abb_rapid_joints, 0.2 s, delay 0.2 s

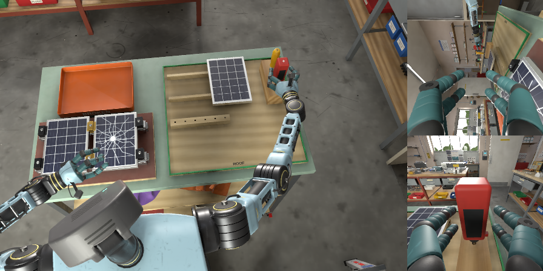R joints 33 42 7 40 98 -28 17, 658 -630 1048, 96 -13 -25, -13 -99 0, 63, tips 19 -40 131, 19 40 131, -19 40 131, -19 -40 131. L joints 37 73 -73 116 14 33 42, 424 101 1098, 34 -94 0, 0 0 -100, 36, tips 19 26 131, 19 -26 131, -19 -26 131, -19 26 131. Torso joints 823. Base. Camera -80 -133 2145, 44 -11 -89, -23 -97 1
T_ROB_R: MoveAbsJ [33.3,41.6,6.6,39.8,98.0,-28.2,16.6], vmax, fine, tool0;
T_ROB_R: g_MoveTo 63.3;
T_ROB_R: Set_thumb [18.6,-39.8,131.3];
T_ROB_R: Set_index [18.6,39.6,131.1];
T_ROB_R: Set_middle [-18.6,39.6,131.1];
T_ROB_R: Set_ring [-18.6,-39.8,131.2];
T_ROB_L: MoveAbsJ [37.4,73.4,-73.3,116.1,13.6,32.5,42.2], vmax, fine, tool0;
T_ROB_L: g_MoveTo 35.9;
T_ROB_L: Set_thumb [18.6,26.0,131.1];
T_ROB_L: Set_index [18.6,-26.1,131.1];
T_ROB_L: Set_middle [-18.6,-26.1,131.1];
T_ROB_L: Set_ring [-18.6,26.2,131.1];
Set_torso [822.6];
Set_base [0.0,0.0,0.0];

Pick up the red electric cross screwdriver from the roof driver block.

T_ROB_R: MoveAbsJ [35.8,40.9,6.5,36.8,98.0,-28.6,14.4], vmax, fine, tool0;
T_ROB_R: g_MoveTo 64.3;
T_ROB_R: Set_thumb [18.6,-40.0,131.3];
T_ROB_R: Set_index [18.6,40.6,131.2];
T_ROB_R: Set_middle [-18.6,40.6,131.2];
T_ROB_R: Set_ring [-18.6,-40.5,131.2];
T_ROB_L: MoveAbsJ [37.3,73.5,-73.2,116.2,13.6,32.6,42.2], vmax, fine, tool0;
T_ROB_L: g_MoveTo 35.7;
T_ROB_L: Set_thumb [18.6,26.2,131.1];
T_ROB_L: Set_index [18.6,-26.9,130.6];
T_ROB_L: Set_middle [-18.6,-26.9,130.6];
T_ROB_L: Set_ring [-18.6,26.9,130.6];
Set_base [0.0,0.2,0.0];
